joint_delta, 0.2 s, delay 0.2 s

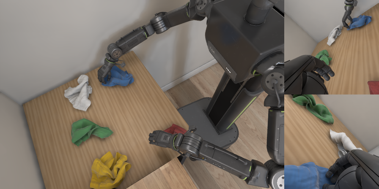R joints 29 43 -33 70 63 -40 -18, 598 -341 833, 10 3 -99, 94 33 10, 11, tips 13 29 104, 18 53 106, 3 52 105, -11 53 102, -23 55 92. L joints 30 56 -47 118 57 -47 1, 467 145 942, 12 -13 -98, -66 73 -17, 50, tips 13 -8 105, 18 -71 105, 4 -71 105, -11 -71 102, -23 -73 92. Torso joints 793. Base. Camera 567 368 1802, -11 -48 -87, -92 38 -9

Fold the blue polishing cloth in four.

R495500503496511509489489t502512496i500491497m500496498r500493500l500494500 L501499500499501499500501t500500500i500501500m500500500r500501500l500500500 B500500500
